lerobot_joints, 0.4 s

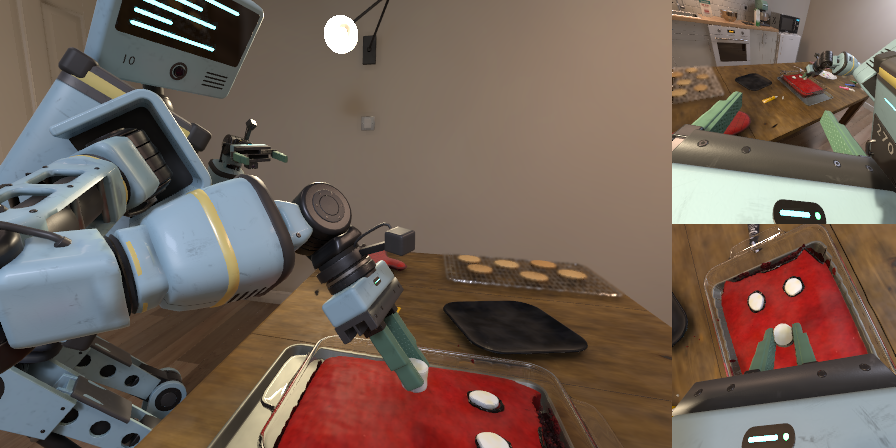R joints -30 61 61 130 -138 81 69, 341 -616 92, 36 -50 -79, -81 -58 0, 24. L joints 68 28 -6 133 -84 75 -15, 412 92 319, 15 -97 -18, -99 -14 -5, 110. Torso joints 338. Camera 80 -885 331, 49 85 -19, 87 -50 1
{"right_j1.pos": -29.5, "right_j2.pos": 60.9, "right_j3.pos": 60.9, "right_j4.pos": 129.7, "right_j5.pos": -137.9, "right_j6.pos": 81.2, "right_j7.pos": 68.8, "right_grip.pos": 22, "left_j1.pos": 68.0, "left_j2.pos": 28.3, "left_j3.pos": -6.4, "left_j4.pos": 132.7, "left_j5.pos": -83.7, "left_j6.pos": 74.8, "left_j7.pos": -14.6, "left_grip.pos": 100, "t1.pos": 337.9}

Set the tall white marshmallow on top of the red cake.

{"right_j1.pos": -30.0, "right_j2.pos": 59.4, "right_j3.pos": 60.9, "right_j4.pos": 130.0, "right_j5.pos": -138.4, "right_j6.pos": 80.4, "right_j7.pos": 67.7, "right_grip.pos": 22, "left_j1.pos": 68.0, "left_j2.pos": 28.4, "left_j3.pos": -6.4, "left_j4.pos": 132.7, "left_j5.pos": -83.8, "left_j6.pos": 74.8, "left_j7.pos": -14.6, "left_grip.pos": 100, "t1.pos": 337.9}
